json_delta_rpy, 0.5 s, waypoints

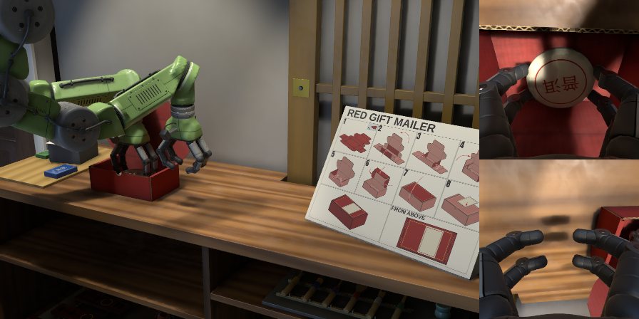R 463 -304 102, 7 7 -99, -3 100 7, 32, tips 18 -24 130, 18 23 130, -18 24 131, -18 -23 130. L 507 -101 47, -1 1 -100, 0 100 1, 78, tips 19 49 147, 18 -45 147, -18 -43 147, -18 48 146. Base. Camera -675 -1100 572, 83 46 -31, 48 -88 -2

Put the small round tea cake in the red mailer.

{"right": {"position": {"x": -0.2, "y": 1.0, "z": 0.4}, "grip": 0.26, "thumb": {"thumb_x": 0.0, "thumb_y": -0.4, "thumb_z": -0.2}, "index": {"index_x": 0.0, "index_y": 0.3, "index_z": 0.1}, "middle": {"middle_x": 0.0, "middle_y": -0.1, "middle_z": 0.1}, "ring": {"ring_x": 0.0, "ring_y": -0.7, "ring_z": -0.1}}, "left": {"position": {"x": 2.0, "y": -0.3, "z": -29.2}, "rotation": {"roll": -0.2, "pitch": -0.7, "yaw": -0.5}, "grip": 0.56, "thumb": {"thumb_x": 0.0, "thumb_y": -1.0, "thumb_z": 0.0}, "index": {"index_x": 0.0, "index_y": 2.0, "index_z": 0.0}, "middle": {"middle_x": 0.0, "middle_y": 1.9, "middle_z": 0.0}, "ring": {"ring_x": 0.0, "ring_y": -2.5, "ring_z": 0.0}}, "base": {"forward": -0.1, "left": -0.2, "turn_left": 0.0}}
